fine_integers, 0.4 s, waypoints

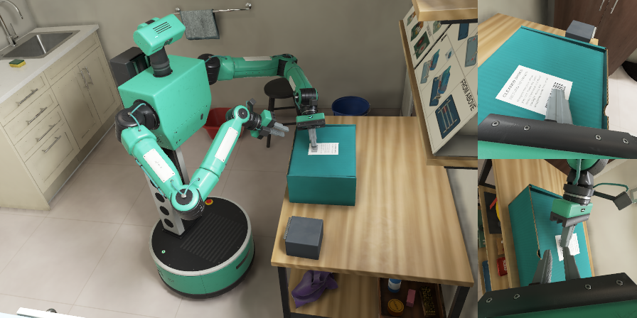R 537 90 221, 55 60 -57, 58 21 79, 19. L 639 143 151, 44 -68 -58, -86 -51 -5, 0. Base. Camera 1202 -1040 1116, -50 62 -61, 83 54 -13
53658,8962,22085,12866,22759,13258,1910,63913,14325,15069,21399,-12471,11385,0,0,0,0

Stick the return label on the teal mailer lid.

53778,9061,22122,12901,22760,13255,1910,62664,13870,13769,21598,-12548,11027,2,-3,-2,1
